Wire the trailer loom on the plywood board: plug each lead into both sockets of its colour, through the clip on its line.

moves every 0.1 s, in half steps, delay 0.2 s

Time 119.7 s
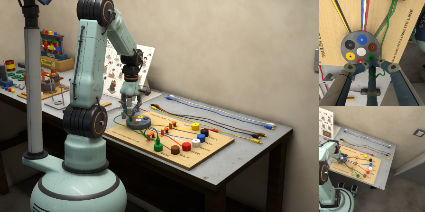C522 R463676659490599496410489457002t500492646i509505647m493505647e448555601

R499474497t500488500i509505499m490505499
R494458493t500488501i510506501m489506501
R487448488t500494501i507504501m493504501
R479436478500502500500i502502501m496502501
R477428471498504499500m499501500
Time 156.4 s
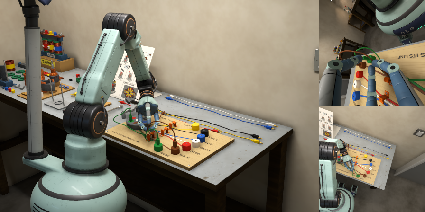C522 R485677619506545411497589545018t500466647i508504647m493504647e463575631

R509516489521482502500
R512516492519476501500
R512516496516474502500
R513516499516474504500
R513514501513476505500
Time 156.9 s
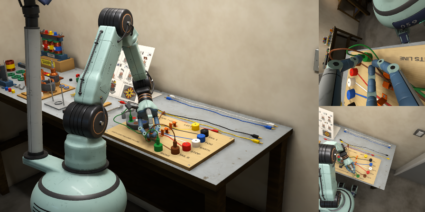C522 R487682616516558420489581557018t500466647i508504647m493504647e460570625

R510512502509478504500
R507512503506482502500
R504512502504488502500
R497508497502498501500
R491504494503508499500
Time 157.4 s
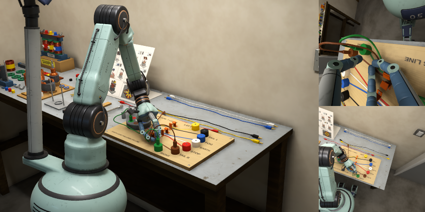C522 R491686617530567432473574561018t500466647i508504647m493504647e458567622

R489502491504516502500
R485502490504520502500
R489500491502518501500
R491500494502512501500
R496500498502506501500
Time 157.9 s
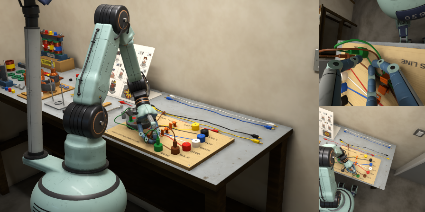C522 R488687615524569432477572565018t500466647i507504647m492504647e458567621

hold
hold
R501494498t500514500i511507500m491506500
R501486498i513508499
R498476499i515509499m491506500
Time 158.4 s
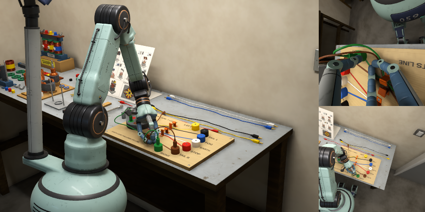C522 R487687614519570431481572567018t500466647i507504647m492504647e459566620

R499470502i512506500m495503500
R501470507t500501500
R503474514502502501500i499499501
R503474519507506499500i495497501
R505470524513514494500
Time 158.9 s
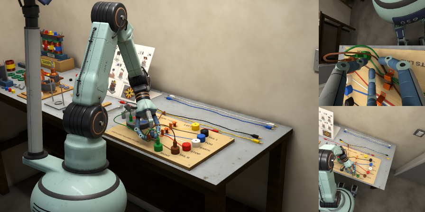C522 R487680615519570431481571567028t500480647i523513646m483510647e456563615

R508470529524532488500i496498500
R507474535537552483500
R509478541546572478500
R510480545550586477500
R509482547548592478500
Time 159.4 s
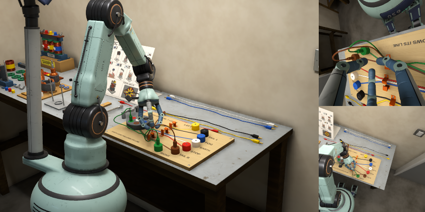C522 R488673623510581442504558581025t500480647i518510647m483510647e454559607

R510482549544596481500
R509482551542594487500
R508484551541592491500
R508486551536592495500
R508488551532590502500
